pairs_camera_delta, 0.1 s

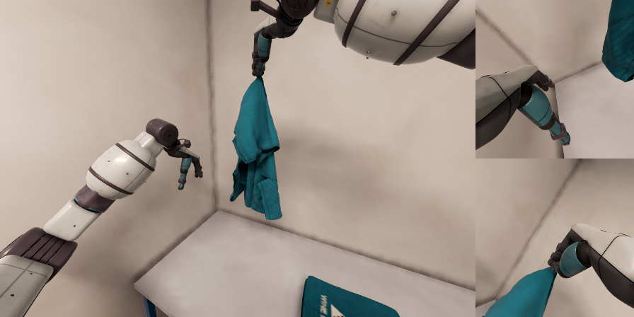R 69 -299 541, -13 59 80, -15 -81 57, 0, tips 19 51 152, 30 59 154, 5 65 154. L -211 95 716, 0 97 25, -30 24 -93, 119, tips 22 14 152, 30 -130 154, 6 -130 154. Base. Head 17 14. Camera 787, 0 -97 -25

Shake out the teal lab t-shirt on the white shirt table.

R: position x=+12 y=+0 z=-4 rotation rx=+0.0 ry=+6.9 rz=+1.5 thumb thumb_x=+8 thumb_y=+32 thumb_z=-15 index index_x=-3 index_y=-22 index_z=-11 middle middle_x=+2 middle_y=-9 middle_z=-5 | L: position x=+0 y=+0 z=+0
